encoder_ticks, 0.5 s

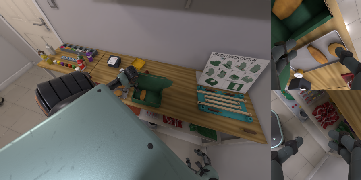R joints -40 22 133 35 -59 16, 317 -191 110, 45 40 -80, 89 -20 40, 47, tips 0 -33 145, 12 31 147, -12 32 146. L joints -11 33 122 19 -104 7, 372 384 132, 11 22 -97, -99 13 -8, 74, tips 0 46 146, 12 -45 147, -12 -45 147. Torso joints 818. Base. Head 46 57. Camera 100 51 766, 38 39 -84, 71 -70 0
1596,2298,3563,2450,1380,2228,47,0,-33,145,12,31,147,-12,32,146,1919,2419,3441,2264,870,2127,74,0,46,146,12,-45,147,-12,-45,147,818,0,0,2048,2566,2695

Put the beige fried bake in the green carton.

1596,2298,3563,2449,1379,2229,48,0,-33,145,12,31,146,-12,32,146,1878,2566,3406,2423,937,2427,74,0,46,145,12,-45,147,-12,-45,147,818,0,0,2048,2566,2695
